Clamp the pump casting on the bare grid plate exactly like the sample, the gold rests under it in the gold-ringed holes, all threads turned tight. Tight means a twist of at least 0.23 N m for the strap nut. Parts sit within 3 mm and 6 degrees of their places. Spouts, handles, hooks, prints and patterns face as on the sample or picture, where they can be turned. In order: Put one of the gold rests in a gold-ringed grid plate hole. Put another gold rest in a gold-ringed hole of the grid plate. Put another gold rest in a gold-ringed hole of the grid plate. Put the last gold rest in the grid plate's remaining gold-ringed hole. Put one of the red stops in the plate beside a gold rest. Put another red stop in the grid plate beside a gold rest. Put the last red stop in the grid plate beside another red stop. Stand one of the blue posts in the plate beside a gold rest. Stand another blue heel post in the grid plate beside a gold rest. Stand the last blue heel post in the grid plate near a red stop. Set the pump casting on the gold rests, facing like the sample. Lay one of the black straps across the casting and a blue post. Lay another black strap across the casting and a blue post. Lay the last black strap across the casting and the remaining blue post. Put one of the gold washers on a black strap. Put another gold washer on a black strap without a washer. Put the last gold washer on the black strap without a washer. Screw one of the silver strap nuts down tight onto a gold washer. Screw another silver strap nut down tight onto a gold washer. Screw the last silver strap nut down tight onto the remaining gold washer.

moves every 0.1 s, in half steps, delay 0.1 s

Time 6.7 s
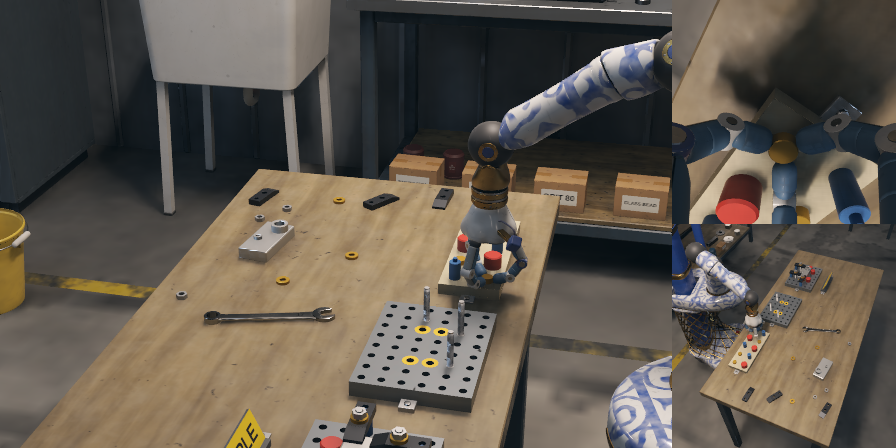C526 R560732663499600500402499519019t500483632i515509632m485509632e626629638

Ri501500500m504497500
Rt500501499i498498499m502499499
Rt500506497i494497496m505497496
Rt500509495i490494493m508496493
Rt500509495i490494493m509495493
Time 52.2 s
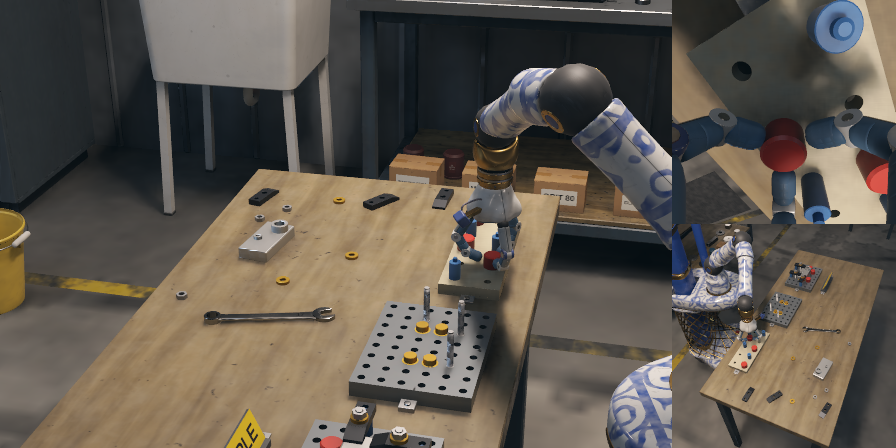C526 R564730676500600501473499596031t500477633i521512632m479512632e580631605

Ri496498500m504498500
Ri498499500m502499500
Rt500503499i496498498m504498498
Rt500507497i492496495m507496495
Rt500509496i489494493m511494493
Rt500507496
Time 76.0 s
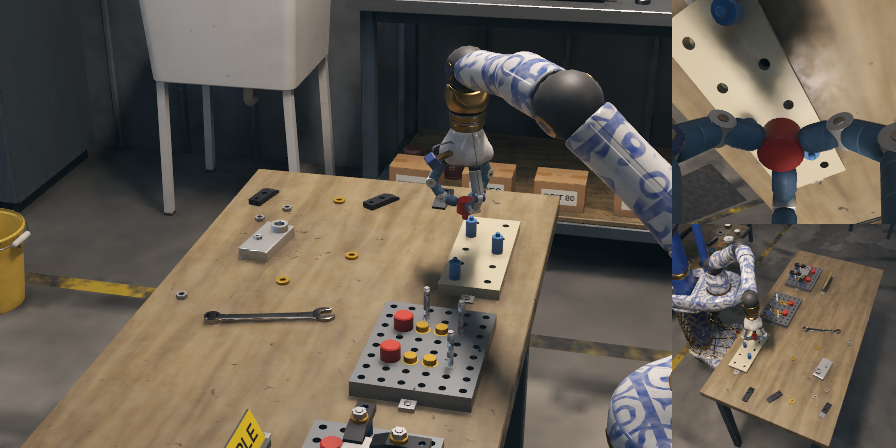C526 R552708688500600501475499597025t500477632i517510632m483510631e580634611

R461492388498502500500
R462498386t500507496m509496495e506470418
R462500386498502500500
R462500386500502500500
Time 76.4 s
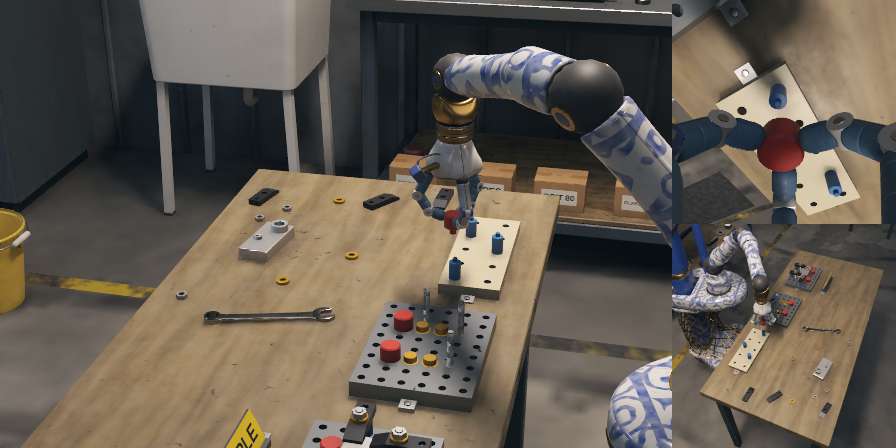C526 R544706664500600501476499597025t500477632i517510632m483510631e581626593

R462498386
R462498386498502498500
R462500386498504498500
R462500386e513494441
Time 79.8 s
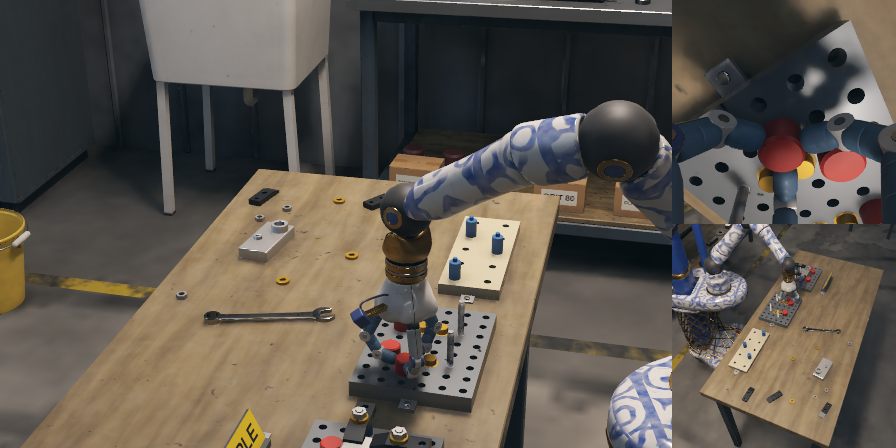C526 R521729594499600498480501598026t500477631i517510632m483511632e582627557

Rt500498500i501501500m498501500
Rt500498500i502501500m498501500
Rt500496500i503502500m497502500
hold
Rt500499500i504502500m497501500
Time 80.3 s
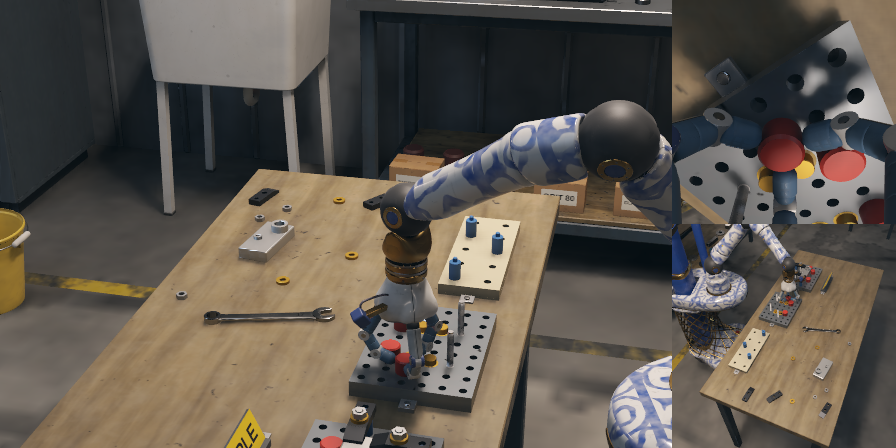C526 R521729594498600498480501598032t500474632i519512632m480512632e582627557

hold
hold
Rt500500501m499501501
hold
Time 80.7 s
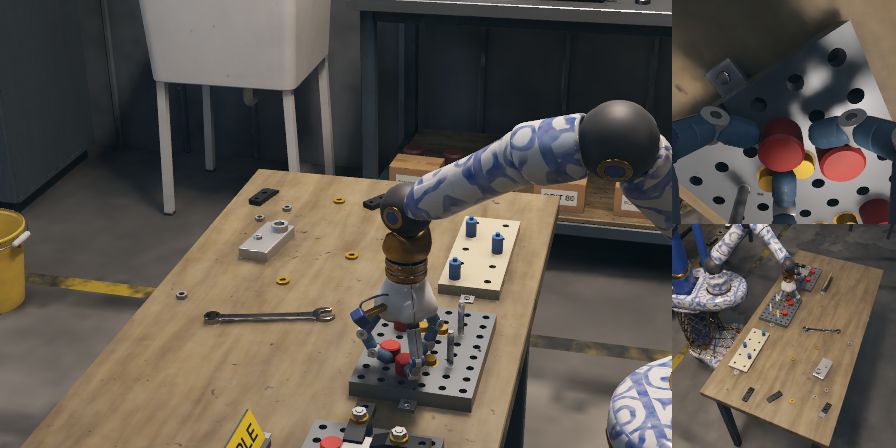C526 R521729594498600498480501598038t500473632i523514632m477514632e582627557

hold
R500486500t500502500i499499500m501499500
R500470502t500503499i497498499m503498499
R503450508500496500500t500506497i493496496m507495496
R509436521500490500500t500502500i499499500m501499500
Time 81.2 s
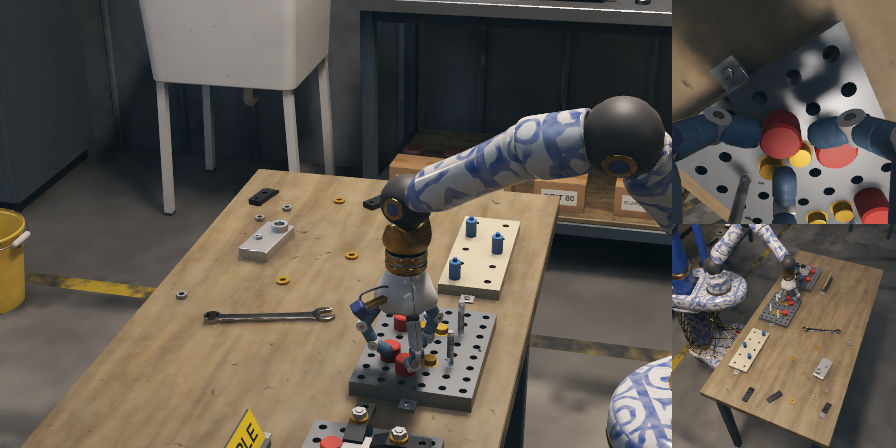C526 R521724595498600498480501598034t500475632i522513632m479513632e584625557

R520440551500486498500i499499500m501499500e519478523
R528452580500482498500t500502500i496498499m504498499e510484535
R534474597500478498500t500499501i500500501m500500501
R539490608500476500500t500503499i496498499m504498499
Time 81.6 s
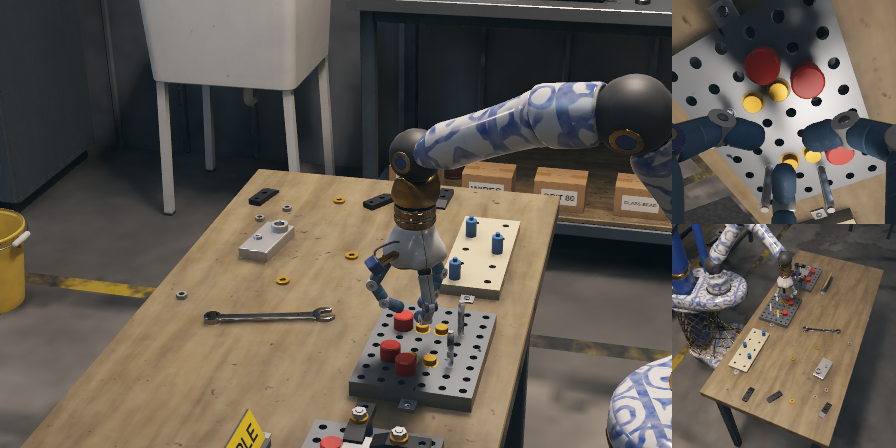C526 R526712608499600498468501595027t500477632i518511631m482510631e588620563

R539498610502476500500t500499501i502501502m497502502
R539500608502474498500m498501501
R539498608502474498500t500499501
R539498610502474500500
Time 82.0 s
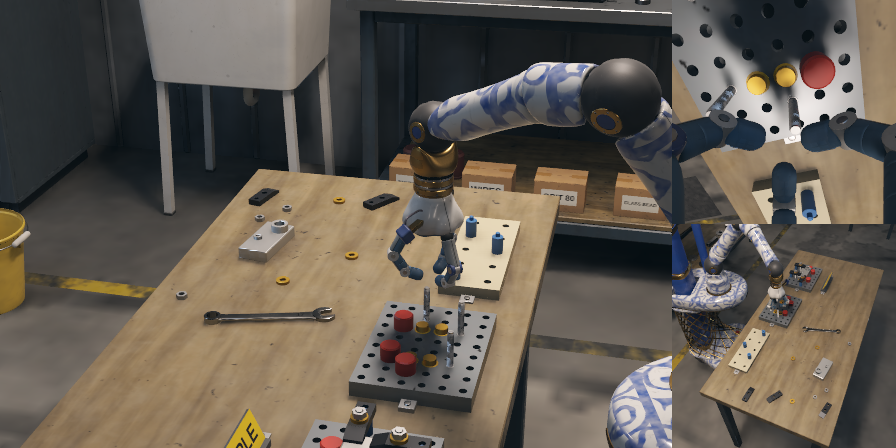C526 R535712632500600499450501587028t500477632i519511632m481511632e587620575

R539500610502476500500e483516556
R537502605502476498500
R534514599502478498500
R532526587500482500500
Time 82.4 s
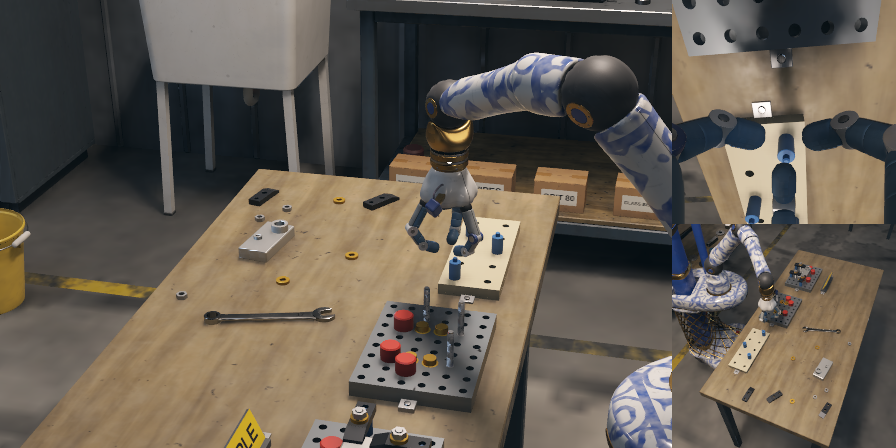C526 R543712656500600500435500576029t500477633i519511632m481511632e584623589

R521538557500486500500
R509540527502492500500
R503526508502496500500
hold
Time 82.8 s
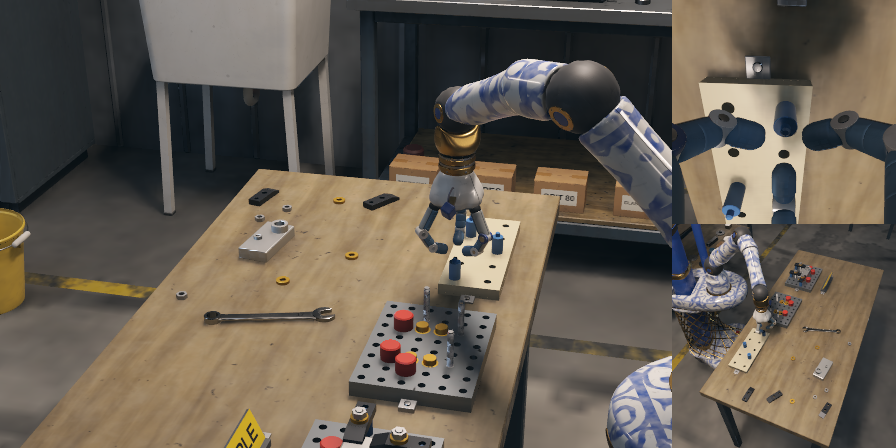C526 R547720667501600499428501570029t500477633i519511632m481511632e581628599

hold
hold
R498508500502500500500
R496516500
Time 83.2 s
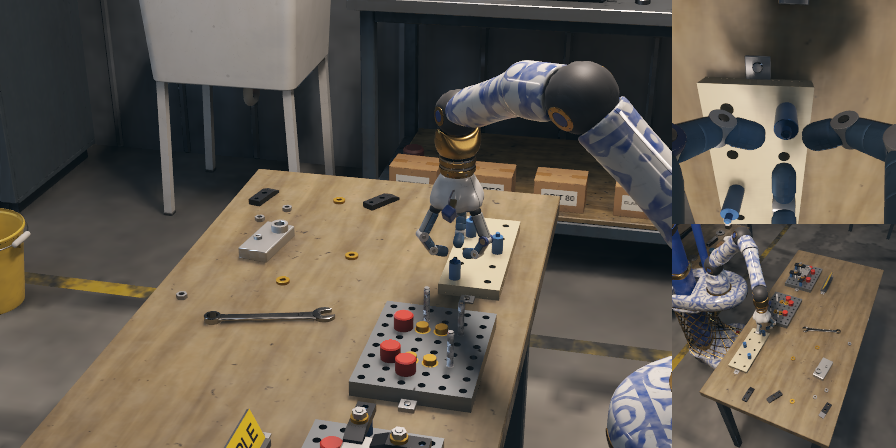C526 R547721667500600500428500570029t500477633i519511632m481511632e580628599

R496526498
R498532500
R500528500
R502520500
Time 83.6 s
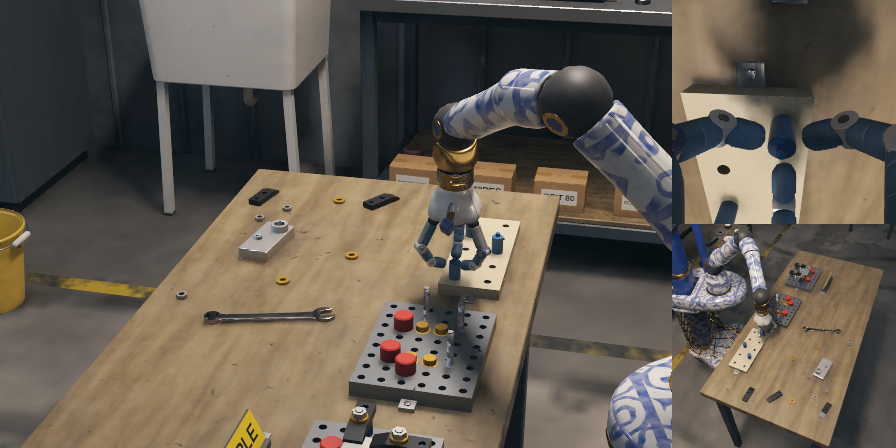C526 R546727667500600500428500570029t500477633i519511632m481511632e579630600

R500510500
hold
hold
Rt500504500i498499500m502499500
Rt500506500i496497500m504498500
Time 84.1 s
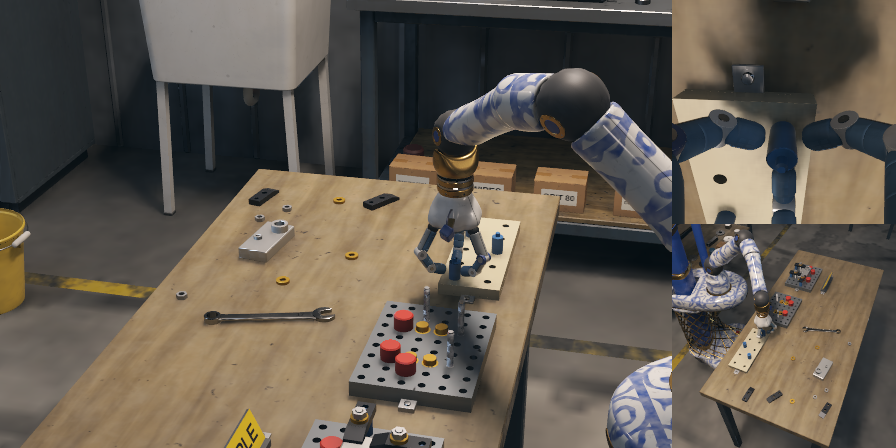C526 R546729667500600500428500570029t500477633i519511632m481511632e578631600

hold
Rt500504500i496497500m504498500
Rt500504500i496498500m504498500
Rt500499500i496498500m504498500
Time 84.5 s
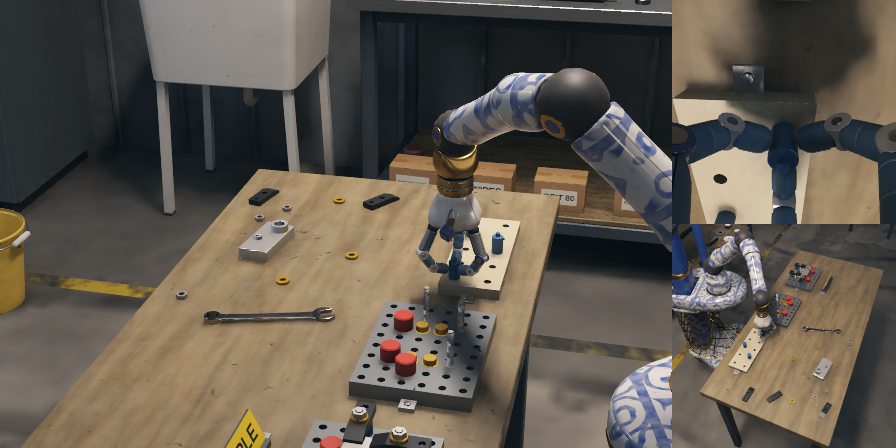C526 R546729667500600500428500570020t500483633i516509632m484509632e578631600

Ri498499500m499500500
Rt500503497i496498497m503498497
Rt500507496i493496494m507496494
Rt500508496i491495494m510495494
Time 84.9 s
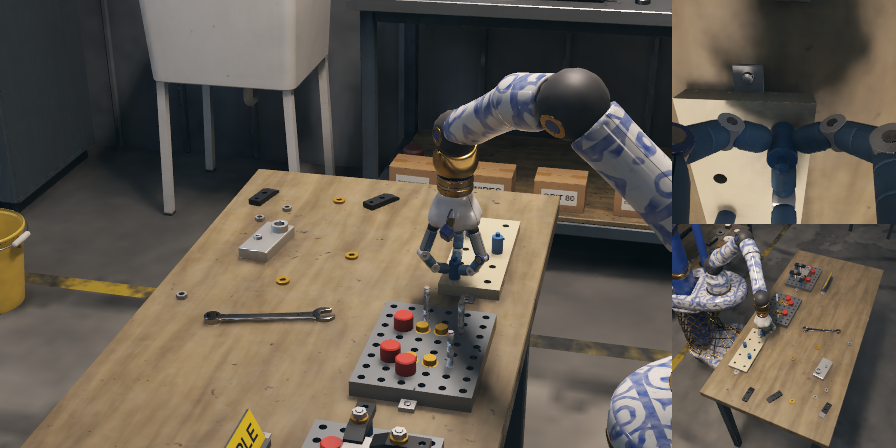C526 R546729667500600500428500570018t500482633i514507633m485508632e578631600

Rt500505498i494496496m507496496
hold
hold
R500488500t500505497i493497496
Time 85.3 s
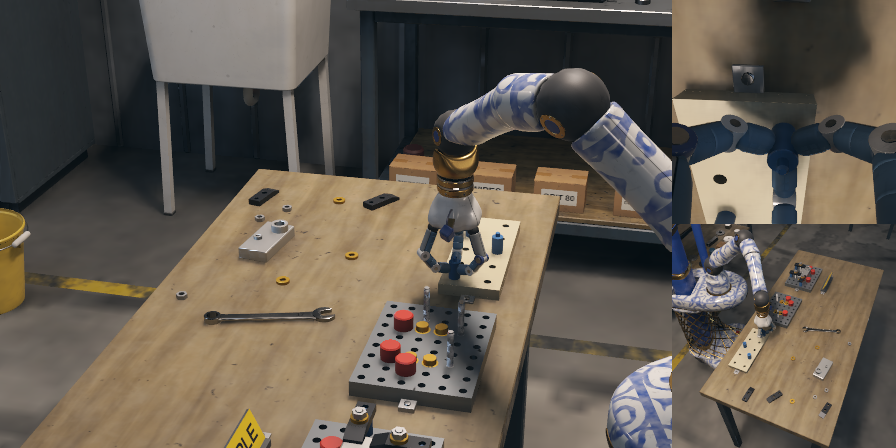C526 R546729667500600500428500570015t500484632i513507632m486508632e578631600

R500476500
R500466498500498500500
R500456496500496500500m507495496
R502432482500492500500t500506497i492495495m508495495e523472475
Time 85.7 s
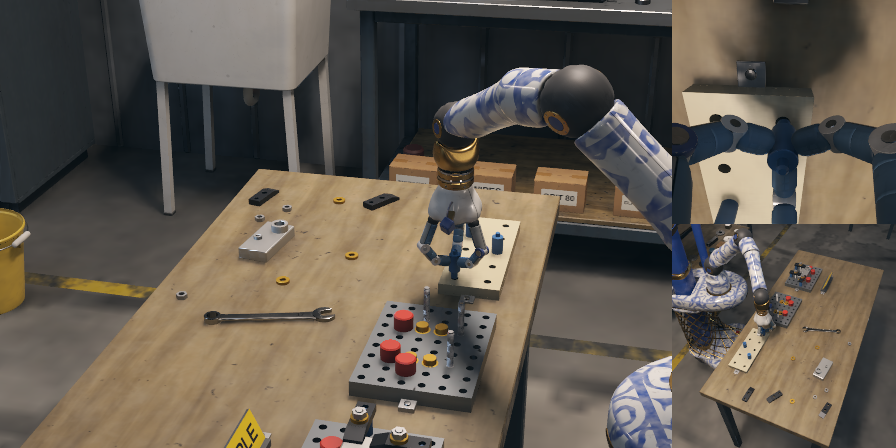C526 R546724666500600501428500569015t500484632i513507632m486508632e580629599

R504412464500486500500t500507496i491495494m510494494e537458460
R506418432500482500500e553448448
R509438406500480500500e564446439
R512462387498478500500
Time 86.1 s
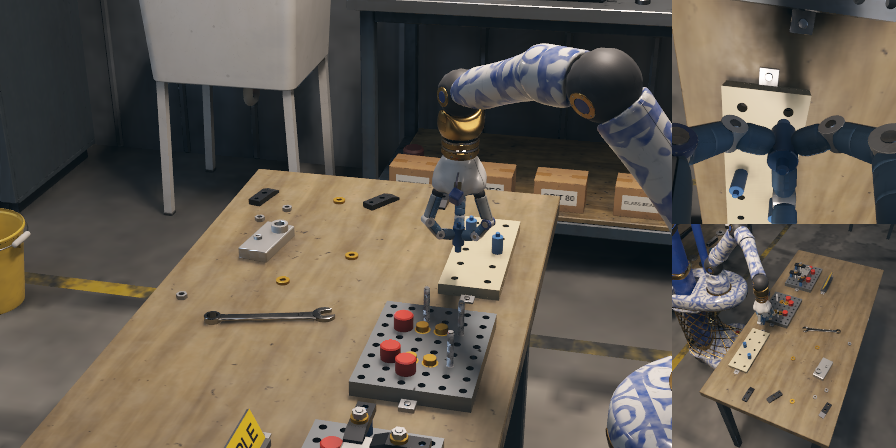C526 R547708658500600501421499562015t500484632i512507632m486508632e588620591

R513484381498478498500
R511498378498480498500
R511506380498480498500
R510520402498484498500
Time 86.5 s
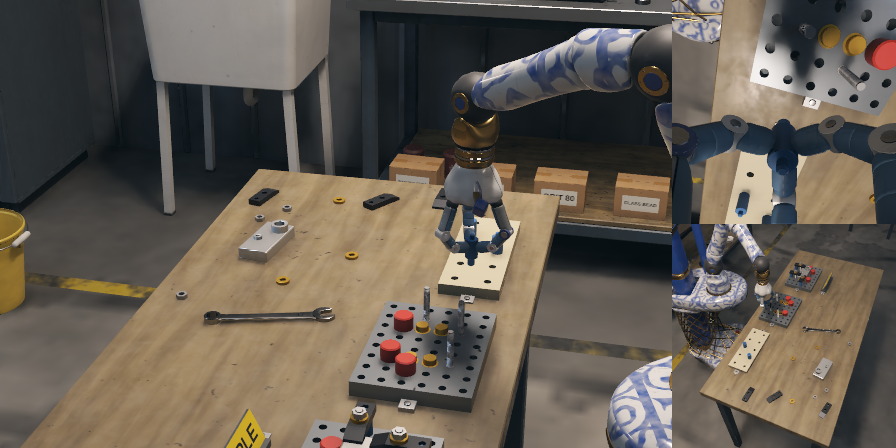C526 R550703633499600501413499548015t500484632i513507632m486508632e605610580

R507534430500488500500
R503554462
R502566486498498500500
R500566500
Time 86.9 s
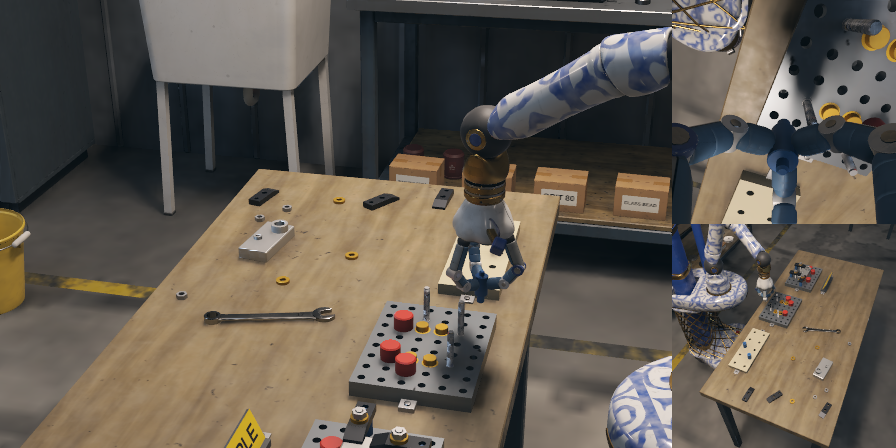C526 R551711616499600501408499540015t500484632i513507632m486508632e611608577

R500556500
R500530500
R502508500
hold
